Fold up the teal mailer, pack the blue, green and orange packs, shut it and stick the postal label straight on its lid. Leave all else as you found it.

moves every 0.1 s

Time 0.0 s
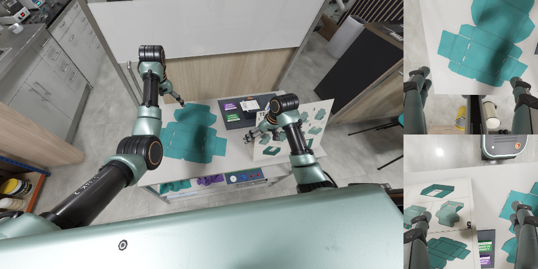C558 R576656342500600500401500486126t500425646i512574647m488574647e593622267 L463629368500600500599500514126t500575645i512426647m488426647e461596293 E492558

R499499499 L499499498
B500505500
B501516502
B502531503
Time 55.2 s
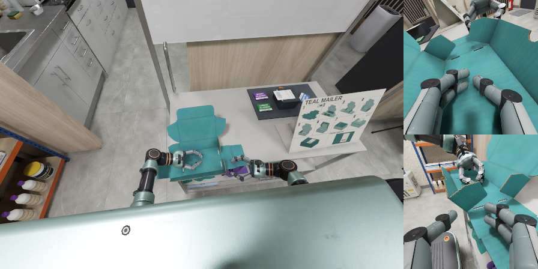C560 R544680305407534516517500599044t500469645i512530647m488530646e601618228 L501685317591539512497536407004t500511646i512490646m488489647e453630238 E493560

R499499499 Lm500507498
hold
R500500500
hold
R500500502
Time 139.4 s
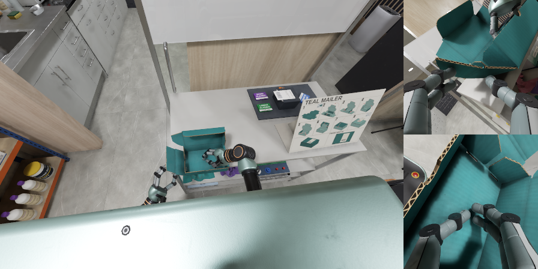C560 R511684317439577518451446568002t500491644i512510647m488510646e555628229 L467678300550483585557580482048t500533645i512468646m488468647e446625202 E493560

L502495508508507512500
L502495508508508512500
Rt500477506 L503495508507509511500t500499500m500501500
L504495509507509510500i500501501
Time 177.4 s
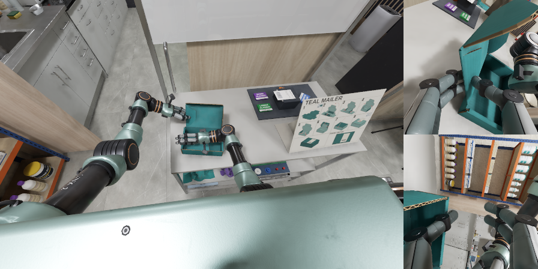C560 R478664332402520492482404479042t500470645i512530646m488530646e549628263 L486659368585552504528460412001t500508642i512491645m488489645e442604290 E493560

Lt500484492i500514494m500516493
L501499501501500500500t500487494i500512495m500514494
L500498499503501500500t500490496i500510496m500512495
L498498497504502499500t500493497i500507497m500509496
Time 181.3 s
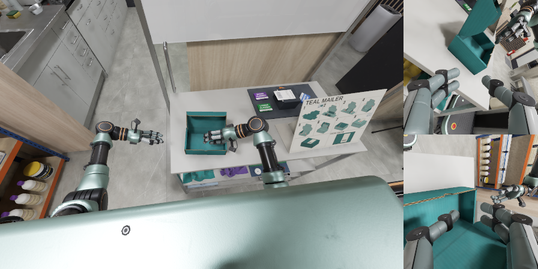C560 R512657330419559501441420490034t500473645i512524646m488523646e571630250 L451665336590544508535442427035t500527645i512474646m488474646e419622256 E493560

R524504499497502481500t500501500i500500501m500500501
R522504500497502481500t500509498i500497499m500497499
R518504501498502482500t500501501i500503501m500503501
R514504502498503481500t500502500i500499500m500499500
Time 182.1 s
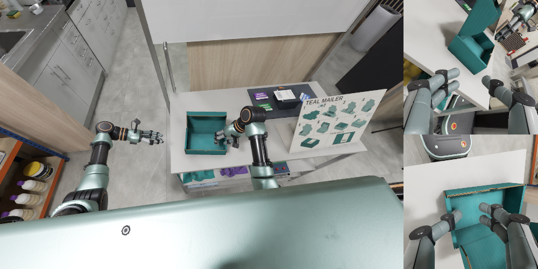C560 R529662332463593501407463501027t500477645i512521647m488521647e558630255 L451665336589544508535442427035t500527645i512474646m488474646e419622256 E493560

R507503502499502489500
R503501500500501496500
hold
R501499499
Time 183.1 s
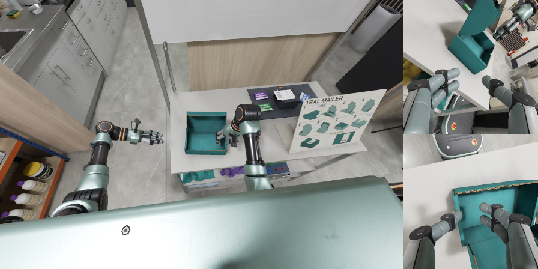C560 R531664333476597501403476505028t500477645i512522647m488522647e554629256 L451665336590544508535442427035t500527645i512474646m488474646e419622256 E493560

R517515505500496500500
R514519505500497500500
R506521502
R501522499
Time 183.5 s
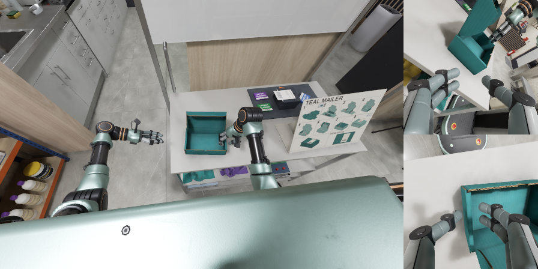C560 R536671334475597500403475501027t500477645i512521647m488521647e560630257 L451665336589544508535442427035t500527645i512474646m488474646e419622256 E493560

R500520498
R500512498
hold
hold
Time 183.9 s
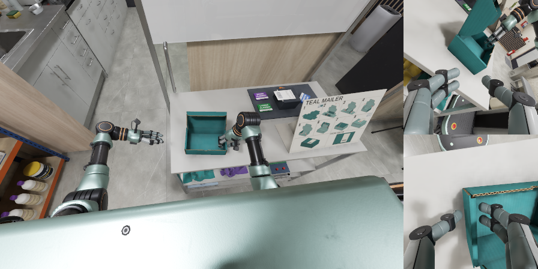C560 R536677334476597500403476501027t500477645i512521647m488521647e560630256 L451665336590544508535442427035t500527645i512474646m488474646e419622256 E493560

Rt500504500i500496500m500496500
Ri500495500m500495500
Rt500504500i500495500m500495500
Rt500504500i500495500m500495500
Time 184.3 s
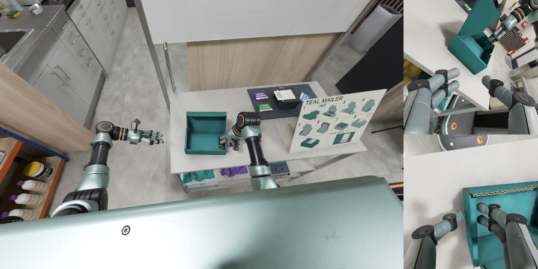C560 R536677334476597500403476501020t500481645i512517647m488518647e560630256 L451665336590544508535442427035t500527645i512474646m488474646e419622256 E493560

Rt500504500i500495500m500495500
Rt500504500i500495500m500495500
Rt500504500i500495500m500495500
Rt500504500i500495500m500495500
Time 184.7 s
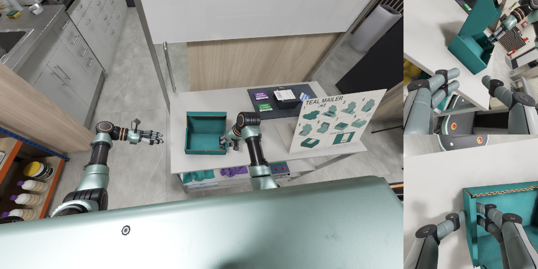C560 R536677334476597500403476501009t500485645i512512647m488512647e560630255 L451665336590544508535442427035t500527645i512474646m488474646e419622256 E493560

Rt500499500i500499500m500495500
Rt500503499i500497499m500498499
Rt500508497i500494497m500495497
Rt500513495i500491496m500492496
Rt500513494i500491496m500491496
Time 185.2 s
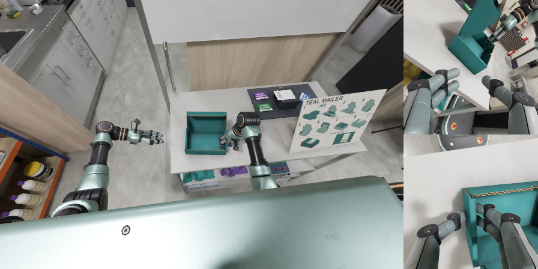C560 R536677334476597500403476501005t500488645i512510646m488510646e560630255 L451665336590544508535442427035t500527645i512474646m488474646e419622256 E493560

Ri500490496m500490496
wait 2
R501499499500499500500
R502499497500498500500
R504499494500496500500
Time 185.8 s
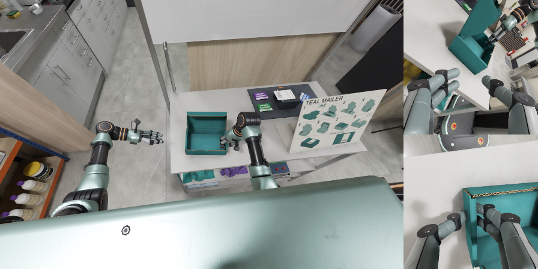C560 R536677333476597500403476499005t500488645i512510646m488509646e560630255 L451665336590544508535442427035t500527645i512474646m488474646e419622256 E493560

R506499490500494500500
R508499487500493500500
R507499488500493500500
R505499492500495500500t500509496i500492497m500493497
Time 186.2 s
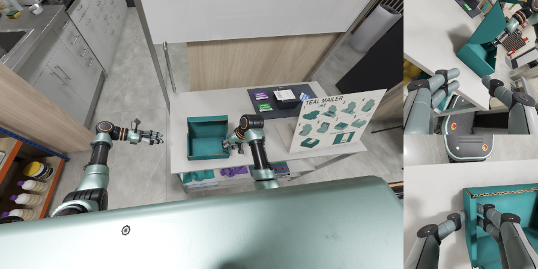C560 R539677329476597497403476490005t500487645i512510646m488509646e563630253 L451665336590544508535442427035t500527645i512474646m488474646e419622256 E493560

R503499496t500503499i500497499m500498499
Rt500499500i500501500m500501500
Rt500498500i500502500m500502500
R500499499t500497500i500503500m500503500
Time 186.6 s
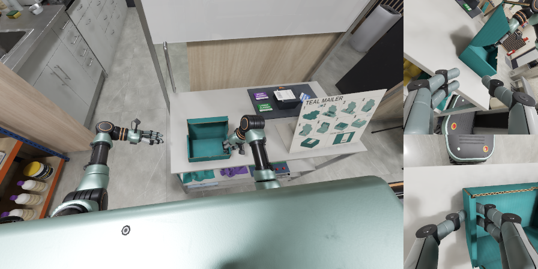C560 R539677329476597497404476489009t500485645i512512647m488511647e564630252 L451665336590544508535442427035t500527645i512474646m488474646e419622256 E493560

Rt500496500i500504500m500504500
Rt500491500i500510500m500510500
Rt500494500
Rt500496500
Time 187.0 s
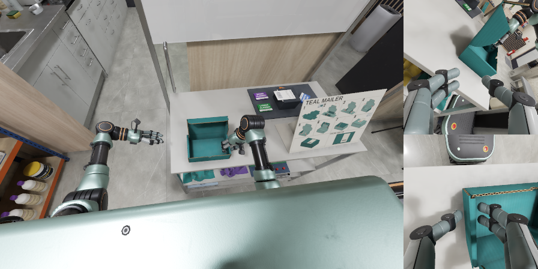C560 R539677329476597497404476489025t500478645i512520647m488520647e564630252 L451665336590544508535442427035t500527645i512474646m488474646e419622256 E493560

hold
hold
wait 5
R502486499 L497495495503495505500
R503473498 L494491491506491510500
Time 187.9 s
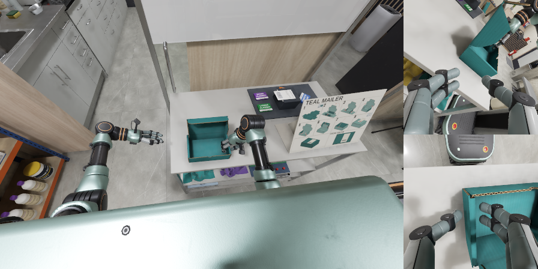C560 R539677328476597497404476489027t500477645i512522647m488522647e564630252 L451665336589545509536442427035t500527645i512474646m488474646e419623253 E493560

R503467497 L493488488507489512500
R503469497 L493488488507489512500
R502481499 L493489489507489512500
L494490490507489512500
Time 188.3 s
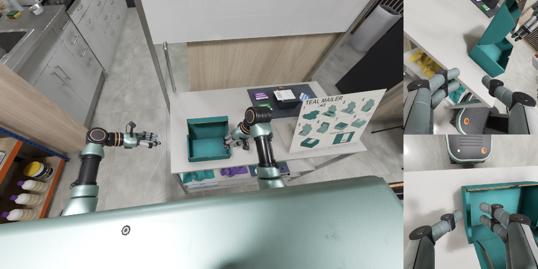C560 R541664328476597497404476489027t500477645i512522647m488522647e565630255 L447661332577558527557458429036t500527645i512474646m488474646e414624236 E493560

R501499500 L494490490507489512500
L494490490507489512500
L494490490507490512500
L494489489507490512500
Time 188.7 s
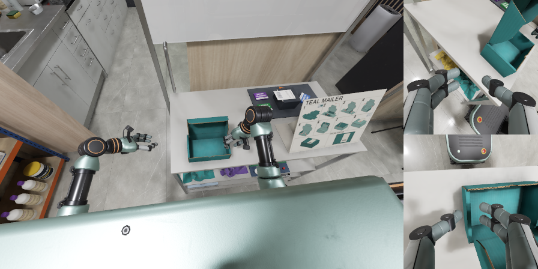C560 R541663328476597497404476489027t500477645i512522647m488522647e565630255 L444657328559567545574478437036t500527645i512474646m488474646e411622221 E493560

L494490490507489512500
L494490491507489512500
L494490490507489513500
L494490490507489513500
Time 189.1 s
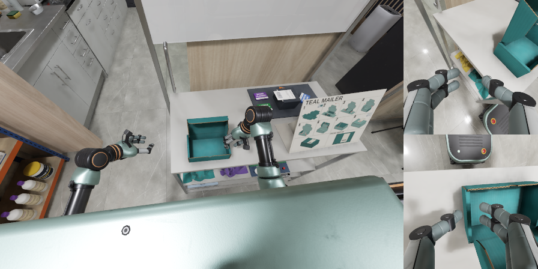C560 R541663328476597497404476489027t500477645i512522647m488522647e565630255 L440652324535571561586501450036t500527645i512474646m488474646e413621210 E493560

L494490490507489513500
L494491490507489512500
L494491491507489512500
L494491491507489513500
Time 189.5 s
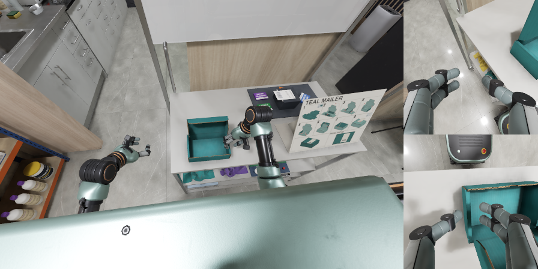C560 R541663328476597497404476489027t500477645i512522647m488522647e565630255 L436648321511568572591522466036t500527645i512474646m488474646e426622200 E493560

L494491491507489513500
L494491491507490512500
L496494494504493508500
hold
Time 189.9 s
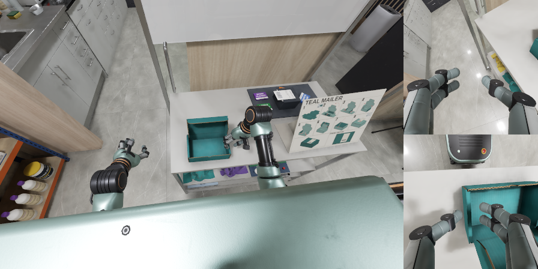C560 R541664329476597497404476489027t500477645i512522647m488522647e565630255 L433645318491562578590538480036t500527645i512474646m488474646e448622194 E493560

hold
L499500499
hold
R500499499
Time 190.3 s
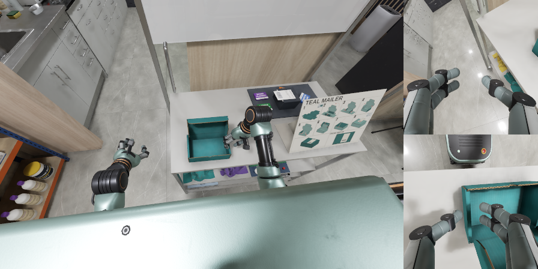C560 R541664328476597497404476489027t500477645i512522647m488522647e565630255 L433645318490562578590539481036t500527645i512474646m488474646e449622194 E493560

hold
L501499498
hold
hold
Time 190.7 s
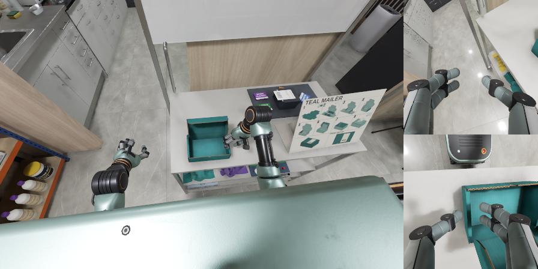C560 R541664329476597497404476489027t500477645i512522647m488522647e565630255 L433645317490562578590539481036t500527645i512474646m488474646e449622194 E493560

hold
R500497499 L500496499
R500490499e501491499 L500490499e498491500
R500482499e501482499 L500482499e498482500
R500476499e501478500 L500477499e499478500
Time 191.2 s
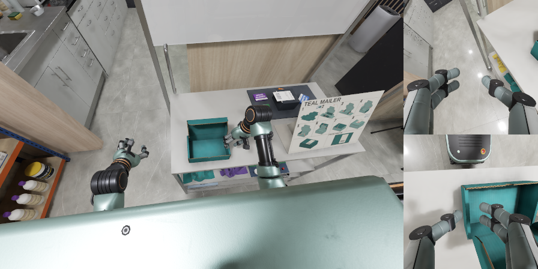C560 R540663329476597497404476489027t500477645i512522647m488522647e565630255 L433645317490562578590539481036t500527645i512474646m488474646e449622194 E493560

R500476498e501479500 L500477499e500480500
R500479499e501479500 L500479499e500479500
R500486499e501483499 L500486499e500482499
hold
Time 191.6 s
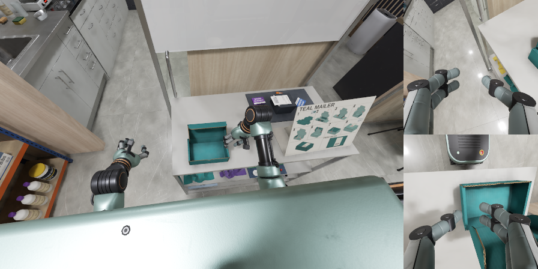C560 R541663329476597497404476489027t500477645i512522647m488522647e565630255 L433645318490562578590539481036t500527645i512474646m488474646e449622194 E493560

R500499499
hold
hold
hold
B499498501
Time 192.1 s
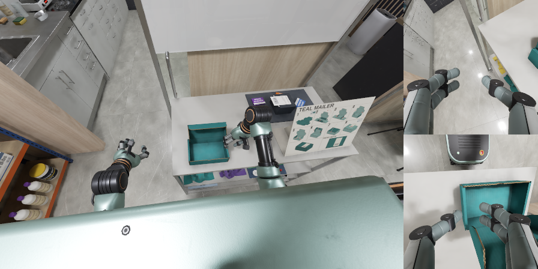C560 R541664328476597497404476489027t500477645i512522647m488522647e565630255 L433645317490562578590539481036t500527645i512474646m488474646e449622194 E493560

B497492507
B494482515
B491472524
L505497498 B487462533
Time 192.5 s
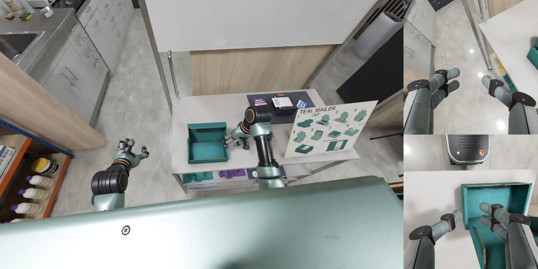C560 R541663328477597497403477489027t500477645i512522647m488522647e567630254 L434646317490562578590539481036t500527645i512474646m488474646e451622194 E493560

B485454541
B483447547
B481441552
B481439554
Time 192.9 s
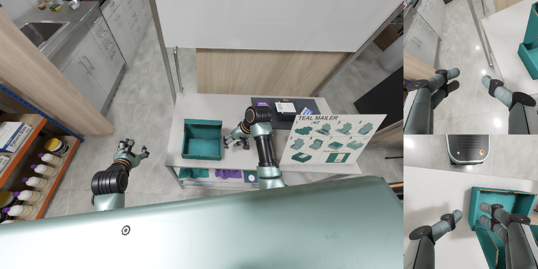C560 R541663328477597497404476489027t500477645i512522647m488522647e568630256 L434645317490562578590539481036t500527645i512474646m488474646e454622192 E493560

B481437556
B480435558
B480436557
B481440553
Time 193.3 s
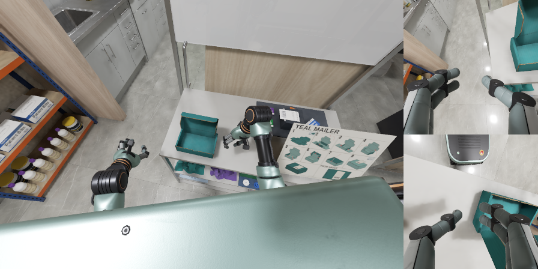C560 R540663329476597497404476489027t500477645i512522647m488522647e565630255 L433645318490562578590539481036t500527645i512474646m488474646e449622194 E493560

B482445549
B484451544
B487460536
B490468528
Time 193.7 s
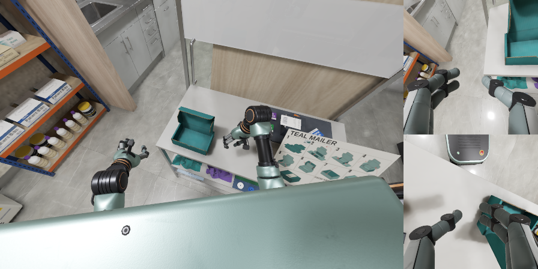C560 R540664329476597497404476489027t500477645i512522647m488522647e563630256 L433645318489562578590539481036t500527645i512474646m488474646e447622195 E493560

B492478520
B496489511
B497495506
B493494508
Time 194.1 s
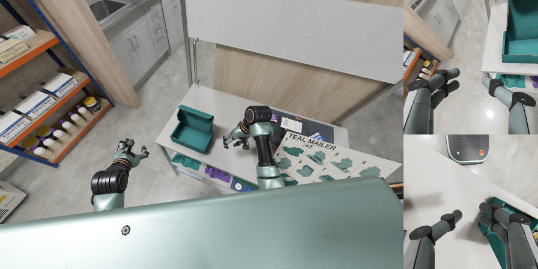C560 R540664329476597497404476489027t500477645i512522647m488522647e564630255 L433645317490562578590539481036t500527645i512474646m488474646e447622194 E493560

B485487516
B477479525
B470472533
B463465541
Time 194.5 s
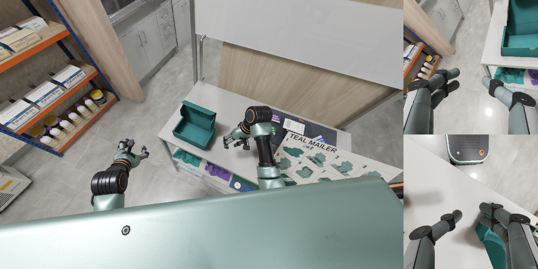C560 R541663327477597497403476489027t500477645i512522647m488522647e567630253 L434645317490562578590539481036t500527645i512474646m488474646e451621192 E493560

B459461547
B456458551
B452454555
B452454555
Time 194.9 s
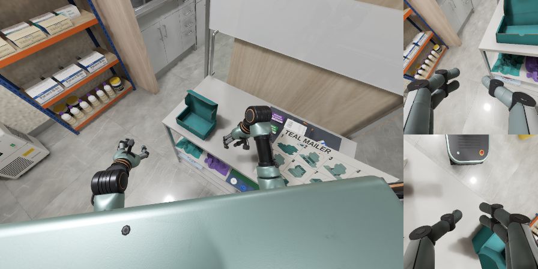C560 R541663328477597497403476489027t500477645i512522647m488522647e566630255 L434645317490562578590539481036t500527645i512474646m488474646e449622194 E493560

B452453556
B453454555
B456457552
B460462546
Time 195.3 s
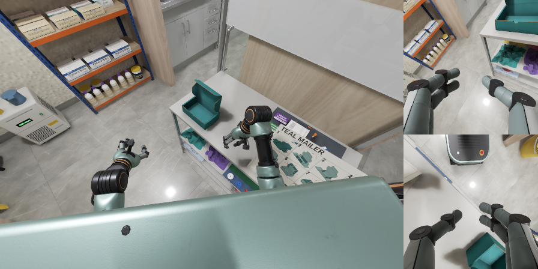C560 R540663329476597497404476489027t500477645i512522647m488522647e564630256 L433645318490562578590539481036t500527645i512474646m488474646e448622195 E493560

B465466540
B469471535
B477478527
B484486518
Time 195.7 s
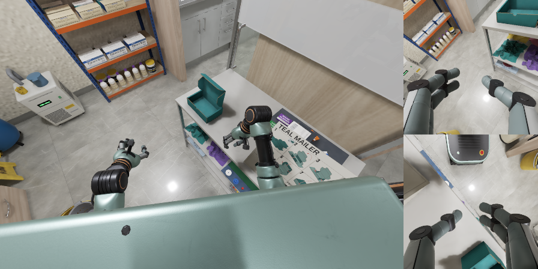C560 R540663329476597497404476489027t500477645i512522647m488522647e564630256 L433645318490562578590539481036t500527645i512474646m488474646e448622195 E493560

B492493509
hold
hold
hold
